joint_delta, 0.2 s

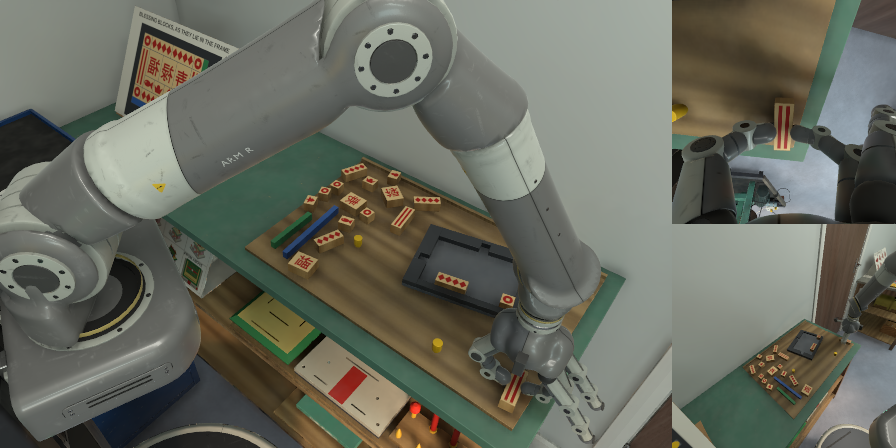R joints 25 53 1 96 -14 34 33, 588 -246 37, 3 -4 -100, 48 -88 5, 16, tips 0 -22 158, 30 116 165, 0 18 160, -30 115 165. Torso joints 839. Camera 124 -485 805, 36 64 -68, 87 -49 0

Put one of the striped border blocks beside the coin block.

R499480500506498516494485t500502499i500498501m500497499r500495503
